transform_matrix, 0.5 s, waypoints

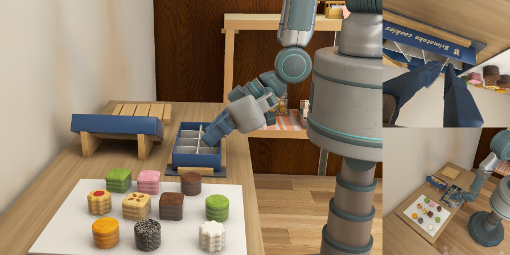R 338 459 67, 67 23 -71, -33 94 0, 12. Base. Camera 39 1263 416, 37 -86 -35, -92 -39 0
matrix: -0.667 -0.334 0.665 0.338 -0.240 0.942 0.233 0.459 -0.705 -0.004 -0.709 0.067; gripper: 0.012
base: 0.000 0.000 0.000

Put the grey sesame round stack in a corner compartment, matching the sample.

matrix: -0.667 -0.334 0.666 0.339 -0.239 0.943 0.233 0.458 -0.706 -0.004 -0.708 0.106
